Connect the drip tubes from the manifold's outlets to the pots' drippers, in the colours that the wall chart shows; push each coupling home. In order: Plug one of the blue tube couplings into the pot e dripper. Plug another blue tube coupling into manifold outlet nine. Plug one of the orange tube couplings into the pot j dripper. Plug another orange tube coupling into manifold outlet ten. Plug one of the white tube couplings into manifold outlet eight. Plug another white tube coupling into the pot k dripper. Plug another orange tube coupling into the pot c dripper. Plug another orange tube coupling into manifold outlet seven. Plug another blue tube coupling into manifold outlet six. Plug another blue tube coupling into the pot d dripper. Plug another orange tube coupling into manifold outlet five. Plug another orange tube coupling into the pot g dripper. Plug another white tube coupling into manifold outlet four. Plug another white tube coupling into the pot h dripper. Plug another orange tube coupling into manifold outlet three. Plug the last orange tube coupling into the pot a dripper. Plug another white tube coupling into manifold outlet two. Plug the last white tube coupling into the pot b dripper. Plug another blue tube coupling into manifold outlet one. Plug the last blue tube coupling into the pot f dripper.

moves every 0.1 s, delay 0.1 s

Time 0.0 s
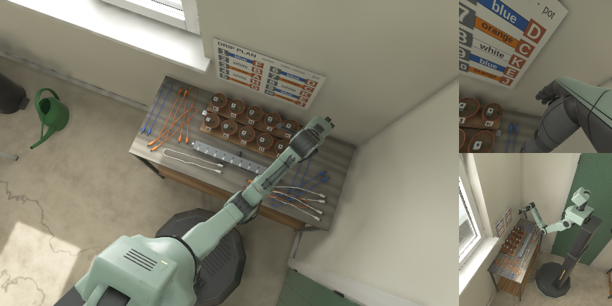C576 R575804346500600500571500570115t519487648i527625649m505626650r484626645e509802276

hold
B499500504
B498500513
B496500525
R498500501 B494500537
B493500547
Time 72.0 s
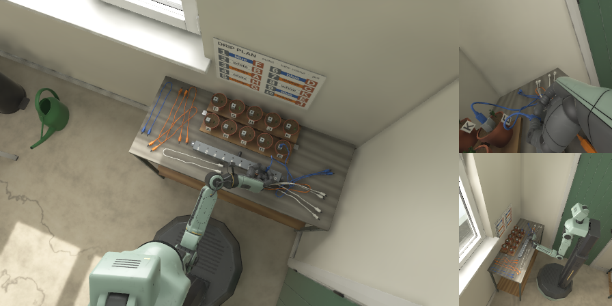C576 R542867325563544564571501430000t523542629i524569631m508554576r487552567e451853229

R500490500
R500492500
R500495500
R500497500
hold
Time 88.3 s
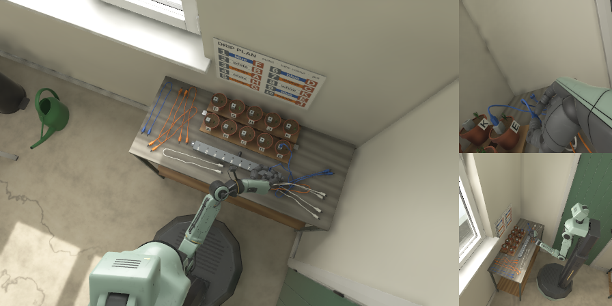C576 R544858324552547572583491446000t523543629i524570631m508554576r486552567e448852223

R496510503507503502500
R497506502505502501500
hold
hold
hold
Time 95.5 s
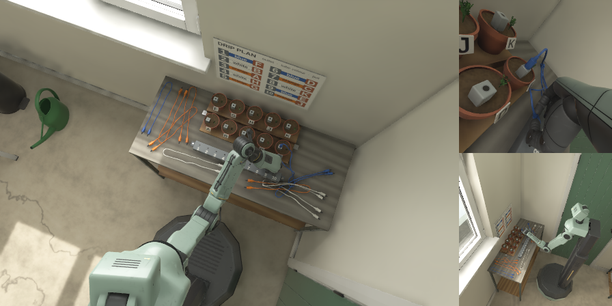C576 R543871328498599486598500482000t522541628i524568630m508552587r487549577e473843267

Rm500500496r500500497
Rm500500496r500500497
Rm500500496r500500497
Ri493489492m500500496r500501497
hold
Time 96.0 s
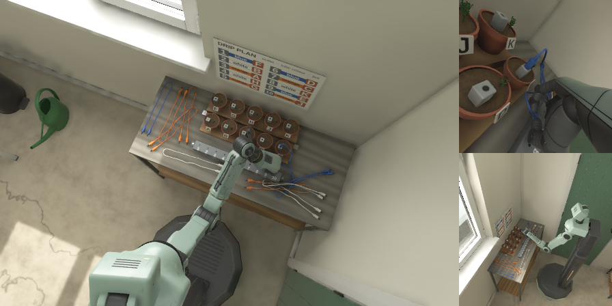C576 R543871328498599486598500482000t520543627i535565630m508552580r487549572e473843267

Rt506512495i493488491m500501497r500501497
hold
hold
Ri500486492m500502498r500501498
hold
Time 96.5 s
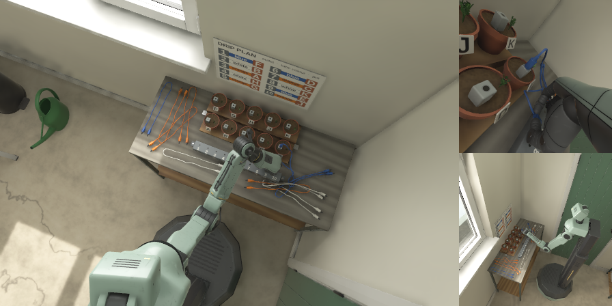C576 R543871328498599486598500482000t522542628i526567631m508553577r487550569e473843267

Ri502487492m500501499r500501499
hold
R500499500501500500500
R500499500502501499500
R500499499504502498500
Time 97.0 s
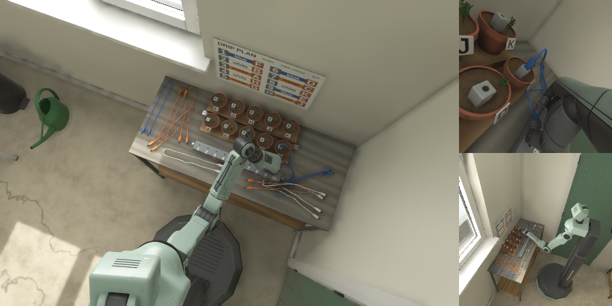C576 R543871328498599487598499481000t524541628i525567631m508554576r487551567e473844267

R500499498505502497500
R500499498507503497500
R500499498509505496500
R500498497511506495500
R499498497512506494500
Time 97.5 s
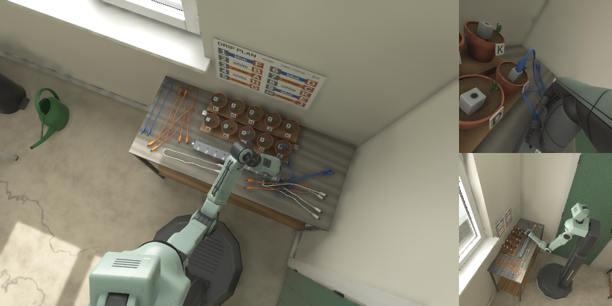C576 R543870328505600502596496473000t524541628i525567631m508554576r487551567e470846261

R499498497514507494500
R499498496515507493500
R499499496515507493500
R498499496515508493500
R498499496515508493500
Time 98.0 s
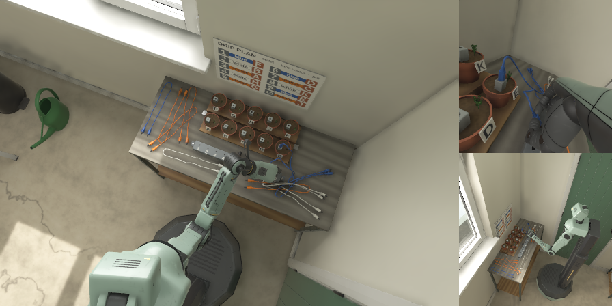C576 R543869327519594528591494459000t524541628i525567631m508554576r487551567e463850250

R498500496515508492500
R498500496515508492500
R498500496515507493500
R499500496514507494500
R499501497513506494500
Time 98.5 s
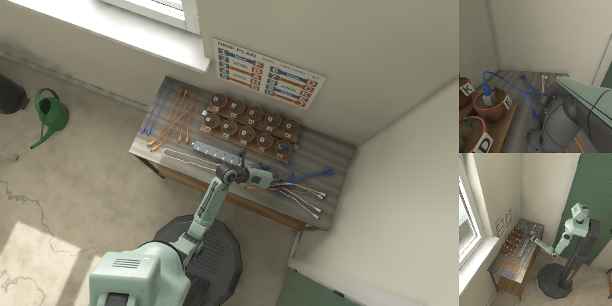C576 R543869326535581547584495446000t524541628i525567631m508554576r487551567e457852241

R498501498511505494500
R498501497510505495500
R499501497508505496500
R499501499506503497500
R499501500504502498500
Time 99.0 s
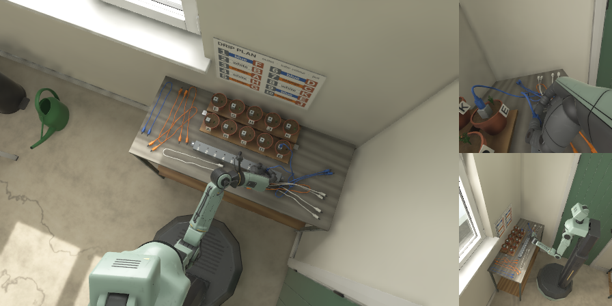C576 R543868325548567557578499437000t524541628i525567631m508554576r487551567e453853234

R500501499503501499500
hold
R500500500
hold
hold
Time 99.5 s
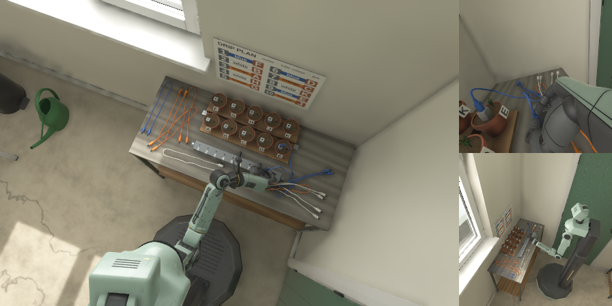C576 R543868325549564559577500436000t524541628i525567631m508554576r487551567e453853233

R500500500500501500500t502516492i503484490
R501500501t503523488i505479485
Rt503524487i505478484
R500501500t504525487i505476484
R500506499
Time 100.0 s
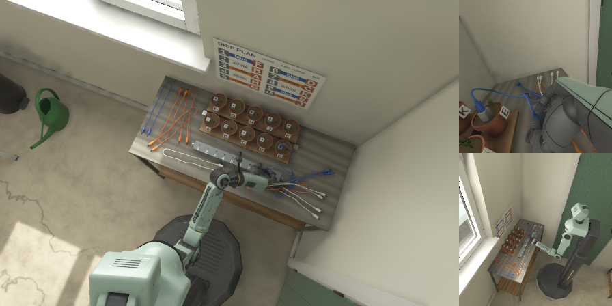C576 R543868325550564559576500436000t523542628i525567630m508554576r487551567e453853233

R500511499
R499511499
R499511500t501524486
hold
R499510500
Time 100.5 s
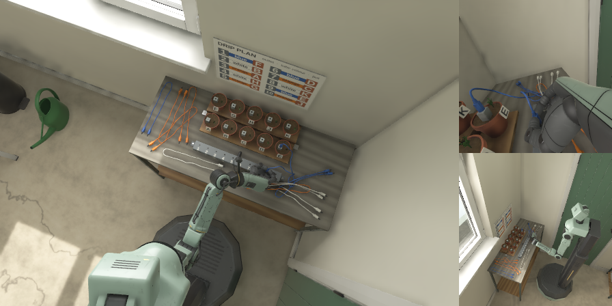C576 R543869325550563559577500436000t525542627i525567630m508554576r487551567e453852233

Rt500523488i505478486
R499508500t500519491i504481489
R499505500t499516493i503484491
R500501500t499514494i503485492
R500497500t499513495i502487493
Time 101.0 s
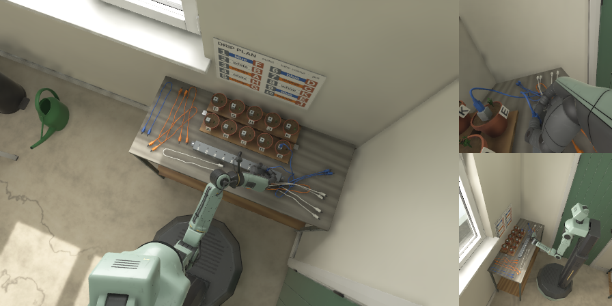C576 R543869325549564559577500436000t525542628i526567631m508554576r487551567e453853233

R500494500t500512495
R500492500i502488493
R500493500t501511495
R500495500i502489494
hold
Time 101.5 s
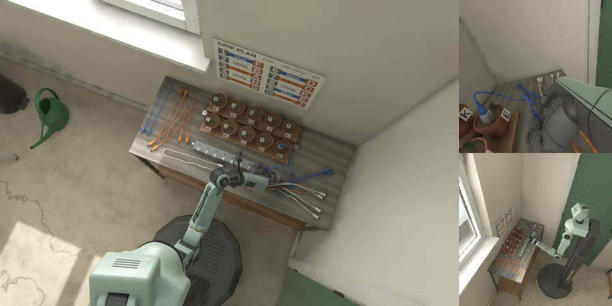C576 R543865325549564559576500436000t523542628i524568631m508554576r487551567e453853234

R500499500t502510495
hold
Ri502490494
Rt502512494i503488493
R500503500503500498500t502515493i503486492
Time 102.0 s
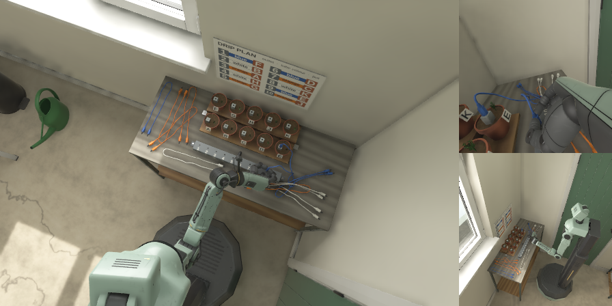C576 R543865325549564559576500436001t523541628i524568631m508554576r487551567e453853234

R500506500506500495500
R500507499505500495500i500485491
R500507499503499497500
R500506500
R500505500t505514493i495486490
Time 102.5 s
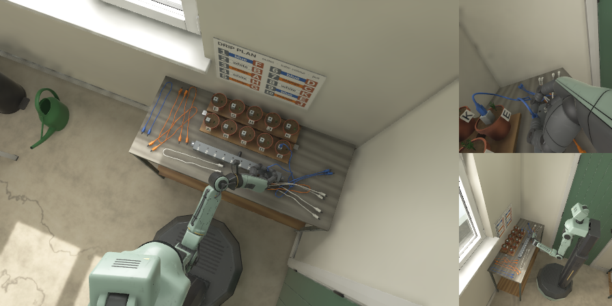C576 R543868325553557563577500436000t521543628i533566631m508554576r487551567e451853230

hold
hold
hold
Rt506514494i501485491
hold
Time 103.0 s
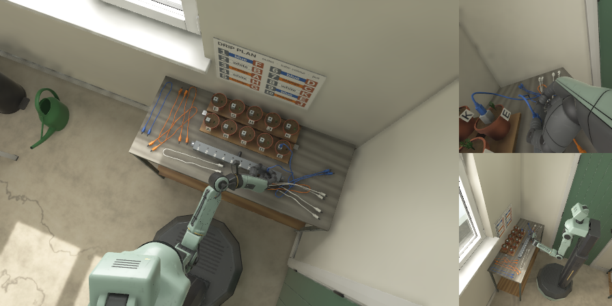C576 R544868325553556563577500436000t522543627i526568631m508554576r487551567e451853230

Rt505516493i502483490
R499499500t504519490i504481489
R499497500t504520489i504481488
R500495500
R500494500
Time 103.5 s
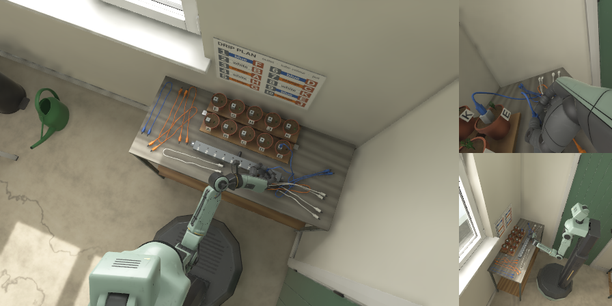C576 R543868325553557563577500436000t525542628i525568631m508554576r487551567e451853230

hold
hold
hold
R501503500500498496500
R502505501499496492500
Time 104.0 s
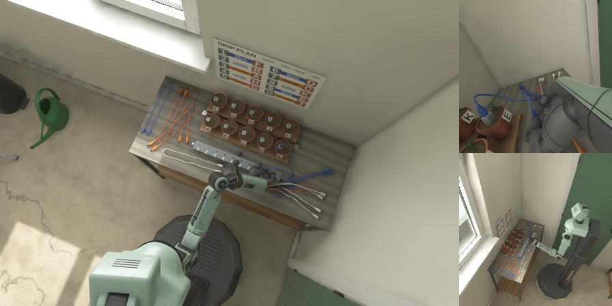C576 R543866325553556564577499437000t525542628i525568631m508554576r487551567e451853230

R501506500499497494500
R500506500
hold
R500502500
hold
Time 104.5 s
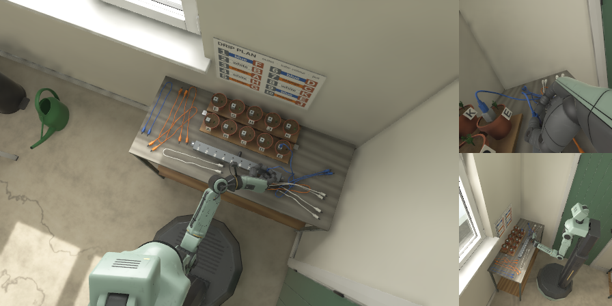C576 R544869325554553565579493439000t526542628i525568631m508554576r487551567e450852228

hold
Rt503523487i505478485
R500502500t503524486i505477484
R500506500
R500510500
R499509500500500500500t503524486
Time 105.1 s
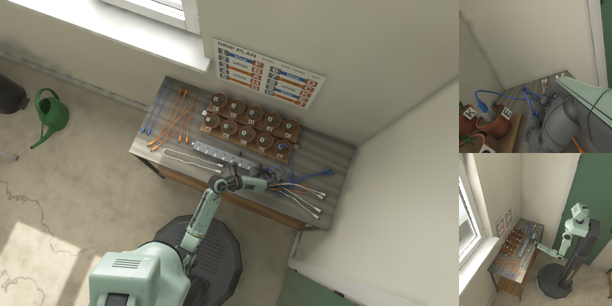C576 R544869325554553565579493439000t526542628i525568631m508554576r487551567e450852228

hold
R500506501
hold
hold
hold
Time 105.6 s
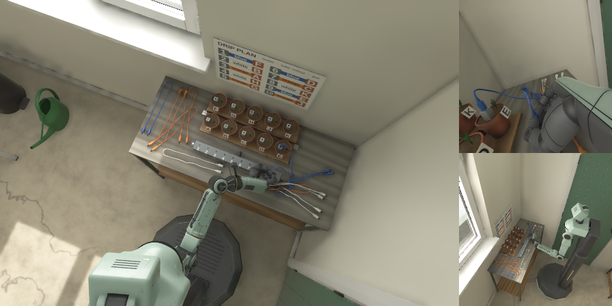C576 R544870325555553565579493439000t527543627i525568630m508554576r487551567e450852227

R500504501
R500503501t501519491i504482490
Rt500506497i501493497
Rt501500500i501500500
R500503501t500499500
Ri500500499
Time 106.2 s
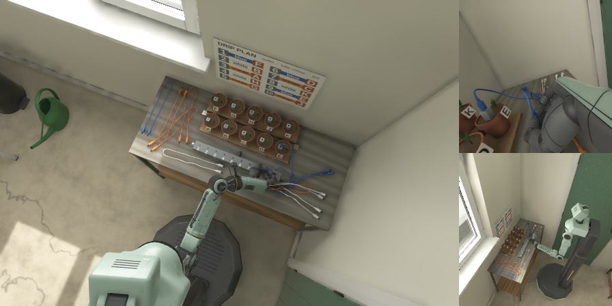C576 R544870325554553565579493439001t527541628i525569631m508554576r487551567e450853227

Rt500499500i500500499
Rt500498500i499502500
Rt500497500i500503500
R500500500t500497500
Rt499498500m500500501r500499501
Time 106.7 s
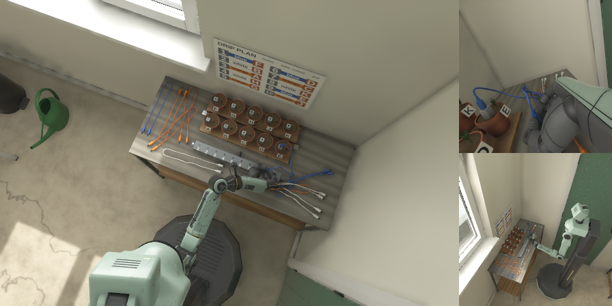C576 R544871325554553565579493439006t527538628i525572630m508554576r487551567e450853227

Rt497500500i499502500m500499506r500498506
R499498500497500503500t496501501i499502500m500498509r500497508
R499497500493500505500m500498509r500498508
R499496499492500506500m500500507r500499506
R499496499493500506500m500499504r500500504
R499497500496500504500t499500500m500500503
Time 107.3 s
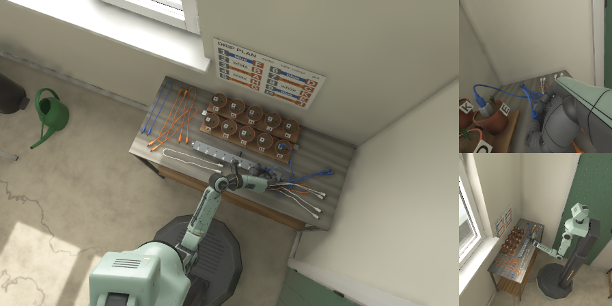C576 R543870325550563560580493440006t523538629i524575630m508552587r487548578e452853231

hold
Rr500500501
Rt500501500i500498500m500501501
Rt500505500i501495500
hold
Ri501495500
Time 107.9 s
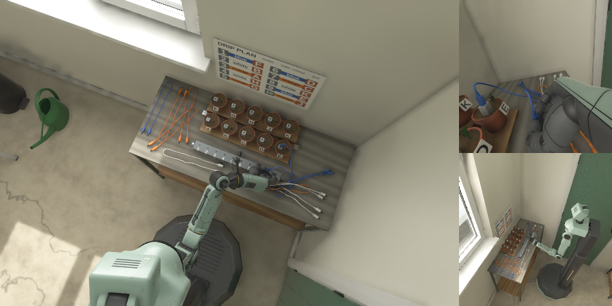C576 R543869325549565558580494440004t522539629i524573631m508552589r487548580e452853231

Rt500498500i500499500
Rt501508495i501491495m500500498r500500498
Rt502517490i503483489m500499496r500500496
Rt504524485i505478485
Rt503524486i504479486m500500496r500500496
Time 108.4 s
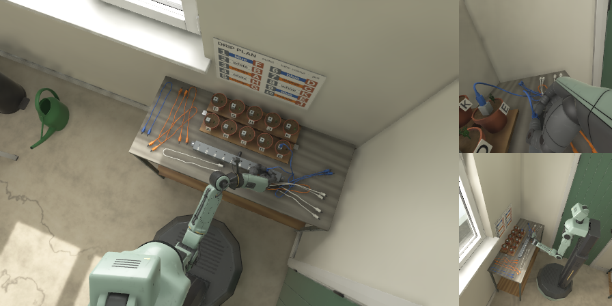C576 R543870325549565558580494440000t522541628i525569630m508552588r487548578e452853231

Rt503525485i503477485m500500496r500500497
R501501500m500500496r500500497
R501506500t504525485i504477485m500500496r500501497
R500511500m500500496r500501497
R499513499
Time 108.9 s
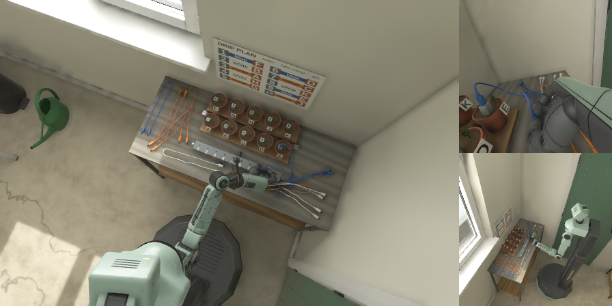C576 R543869325549565559580494440000t522542628i526569631m508552581r487548573e452853231

R500514500m500500497r500501497
R501513502
R501511504m500501498r500501498
R500511503
R499512502i504477484m500502499r500502499
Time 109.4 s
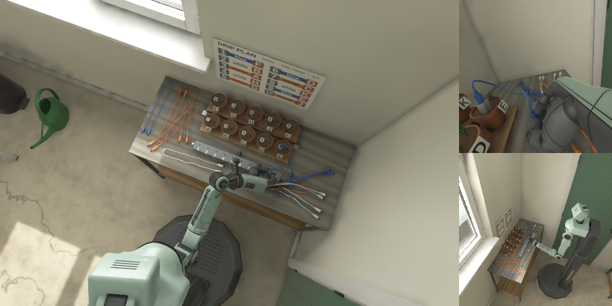C576 R543871325549564558580494440000t525542628i525569631m508552577r487550569e452853231

R499514502
R500515502
hold
hold
hold
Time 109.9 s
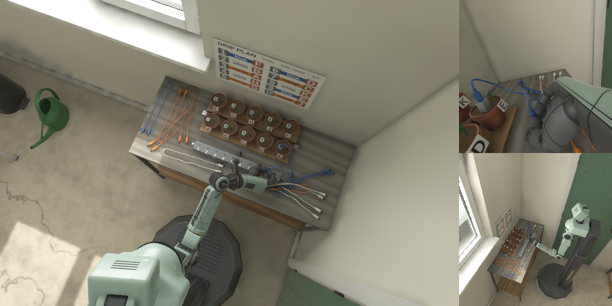C576 R543872325549564559580494440000t526542628i525569630m508554576r487552568e452853231

hold
hold
hold
R501507501
R501503501
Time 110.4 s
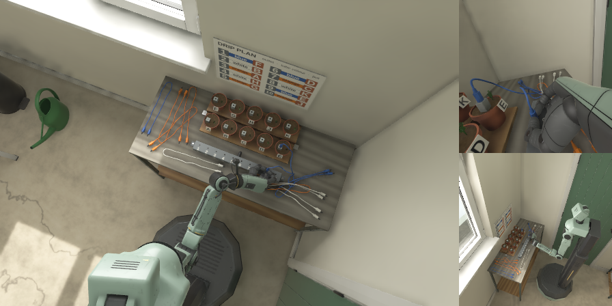C576 R543872325549564559580494440000t526542628i525569630m508554576r487552568e452853231

R501503501t499518490i502483489m500499503r500499502
R501503501t497505497i500496497m500498509r500497507
Rt496496500i498505500m500500509r500498508
Rt496494500i497507500m500500507r500499507
Rt498494501i498508501m500500506r500499506
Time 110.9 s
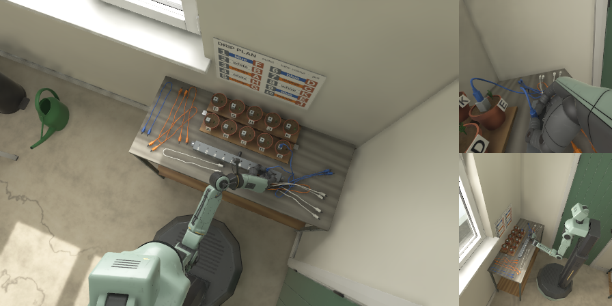C576 R543873325549565558580494440002t523541627i525571630m508553584r487549575e452853231

Rt499494502i499504501
Rt498495502i499501500
R500501500t498493502i500502500
R498498498t498493501
R495495496t498493501
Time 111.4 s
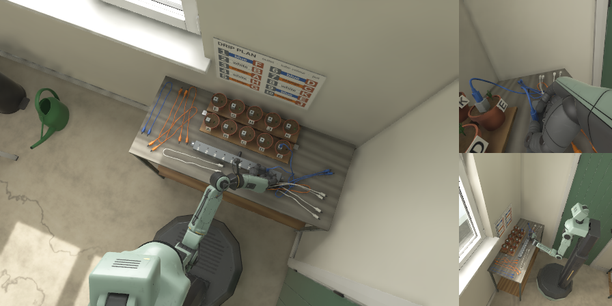C576 R543872324548565558580494440013t522533629i523578631m508553589r487548579e452853230

R492491492
R490489488t501502500
R490490488t501504500
R492494490
R496497494
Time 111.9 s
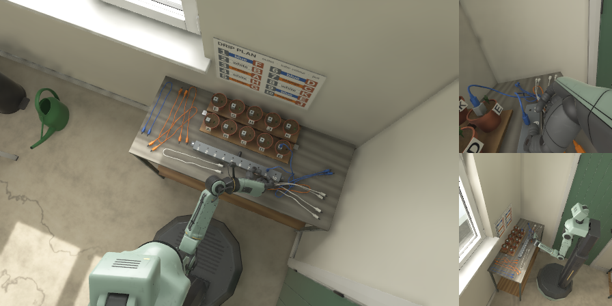C576 R538868319549565558580494440014t522533629i524579631m508553589r487548579e449852226

hold
hold
R503501505i500498500
R507503509499500500500t500503499i500497500
R508504510t501504498i501495498m500500499r500500499
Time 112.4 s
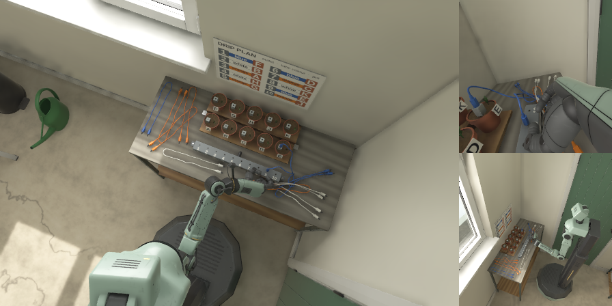C576 R539867319549565558580494440012t522534629i524578631m508553589r487548579e449852225

R508503510t500500499i500499500m499500500r500500501
R508503509t500499500i500499500
R508503508t501504498i501495498m500500498r500500498
R505501506t500500501i499500500m500500501r499500500
Rt500501500i500499500m500500501r499500500
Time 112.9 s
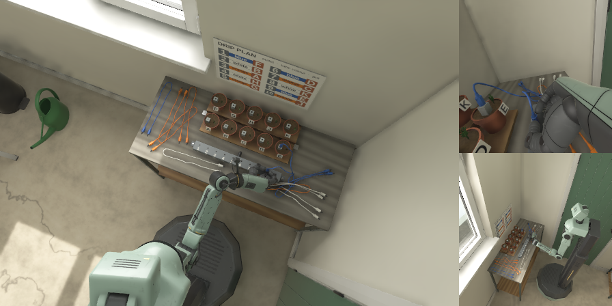C576 R543869324549566558580493440006t523538627i524573629m508553588r487548579e452853231

Rt499499502i499503502r500500501
Ri500499501
Rt500504500i500496500
Rt500505500
Rt500505500i500495500
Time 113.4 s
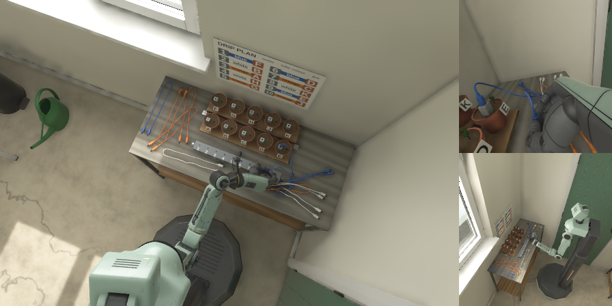C576 R543869325549566558580493440004t522539629i524572631m508552590r486548579e452853232

Rt500503500i500495500
Rt501502498i501496498
Rt502512493i503488493m500500497r500500497
Rt503521487i504481487m500500496r500500496
Rt503524486i504479486
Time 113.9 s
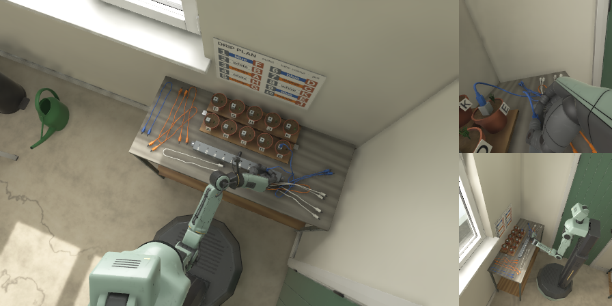C576 R543869325549566558580493440000t523541628i526568630m508553587r486548577e452853232

Rt503526485i504478485m501500496r500500497
R501501499m501500496r500500497
R500506500r500500497
R499511500i505477485m500500496r500501497
R498513499m500500496r500501497
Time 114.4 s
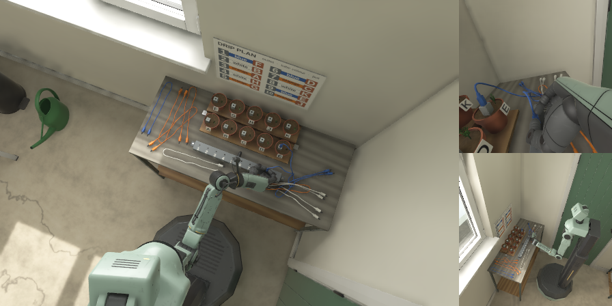C576 R543869325549565558580493440000t523542629i524569630m509553582r487549573e452853232

R498513499
R500512502m500500497r500501497
R501512503
R500510503499499501500m500501498r500501498
R499511501
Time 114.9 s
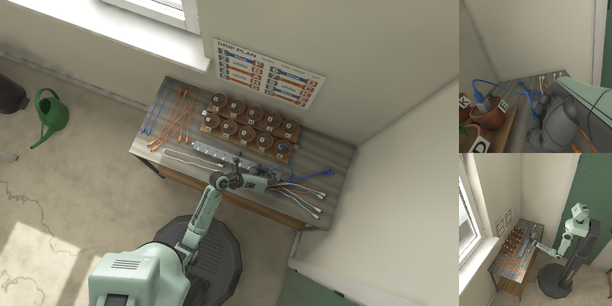C576 R543871325549565558580493440000t525542629i525569630m508553577r486550569e452853231

R499512502
R499513502
R499513503r500501499
hold
hold
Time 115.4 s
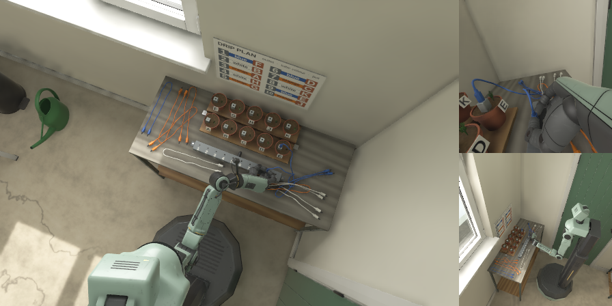C576 R543872325549565558580493441000t525542628i525569630m508554576r486551567e452853231

R500508502
R501504501t500519489i503481489
R501504501t500507497i501493497
R501503501t500500499i499500500
Rt499499500i499501500
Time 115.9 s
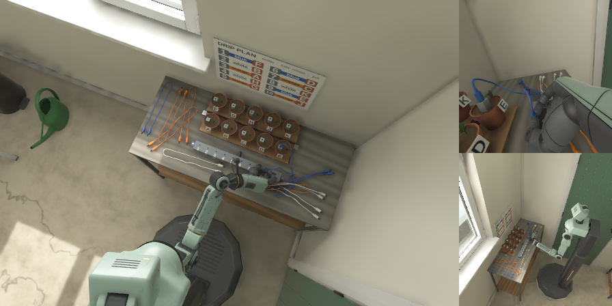C576 R543872324548566558580493441000t525542629i525569631m508554576r486552567e452853231

Rt500499500
Rt500499500i500501500
Rt500497500i500503500
Rt500495500i499505500
Rt500495500i500505500
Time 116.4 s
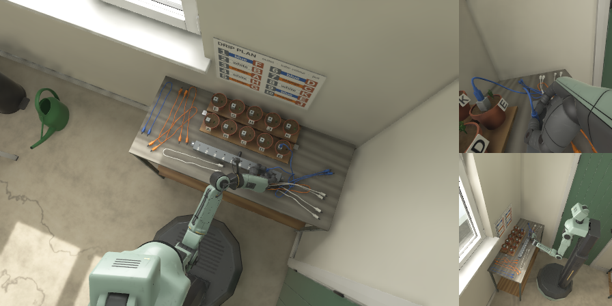C576 R543872325548566558580493441004t525539628i524572631m508554576r486552567e452853231

Rt499498500m500499505r500498505
Rt498499500i500502500m500498508r500497508
R498496497t498498500i499503500m500498509r500497508
R495491494m499500507r500499507
R491488489m499501505r500500505
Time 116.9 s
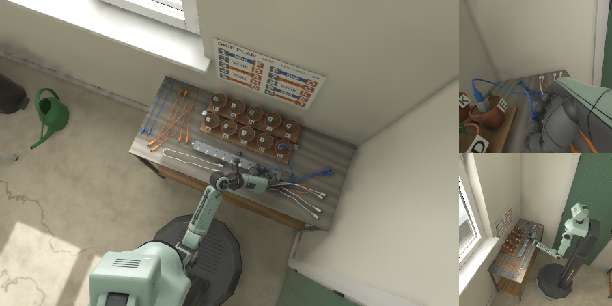C576 R542871324548566558580493441011t523535628i524578631m508551585r487548575e452853231

R488486485
R488488485
R490491488m500500501
R494495494
R498499498
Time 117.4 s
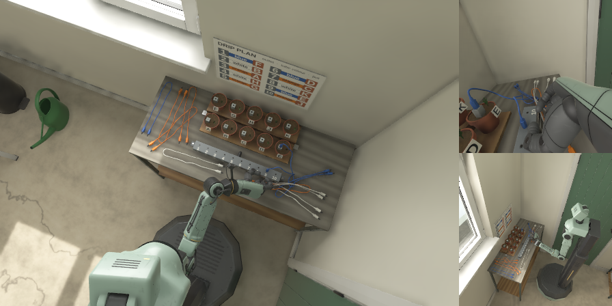C576 R536865317548566558580493441012t523534628i523579631m508552589r486549579e448852223

hold
hold
R494494504499497499500t499498501i499501500
R486488508499493499500t499494500i499505499
R479482511498490499500t499491502i499508500
R473479515497487498500t499490502i499510502
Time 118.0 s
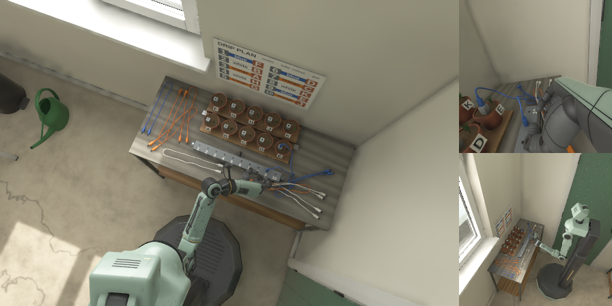C576 R532861319545566560584492447018t522530629i523582630m508552589r486549579e448852222

R469477518496484498500t498490507i498511507
R467478519496483498500t497489512i497511512
R466480520497482498500t498489515i498511516
R465482520497482498500t500493512i500503511
R465485519496482498500t502497506i500502506
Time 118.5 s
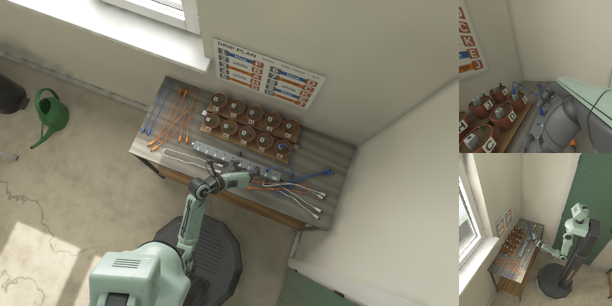C576 R516851328530569566595485472042t519515642i519599644m508552589r486549579e449852220

R465487519496481497500t502500502
R465489518497481497500t500500501
R465492517497482498500t499499501
R464494516497482498500
R464495516498482497500t499499500
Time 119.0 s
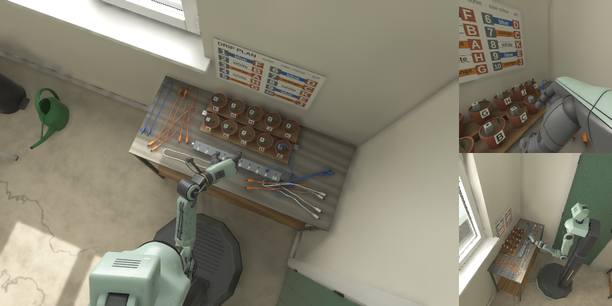C576 R495844338512573567598479506046t520511649i519601650m508552589r486549579e450852220

R463497515498482497500
R463498514497481497500
R463499513498481497500
R462501513498482497500
R462504513497482498500
